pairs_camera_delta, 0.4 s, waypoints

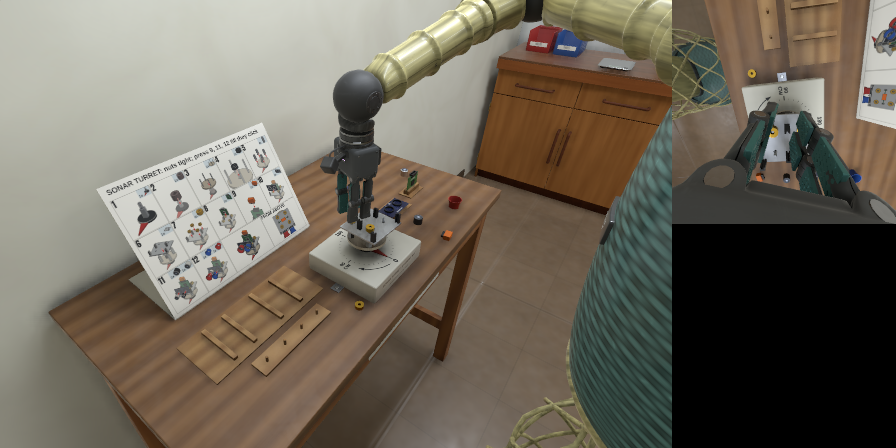R 37 -35 810, 0 80 59, -49 -52 70, 28. Base. Camera 648, 0 -81 -59

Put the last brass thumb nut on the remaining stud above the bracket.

position x=+3 y=+31 z=-24 rotation rx=-0.5 ry=+34.5 rz=+25.2 | base forward=+0 left=+0 turn_left=+0.0
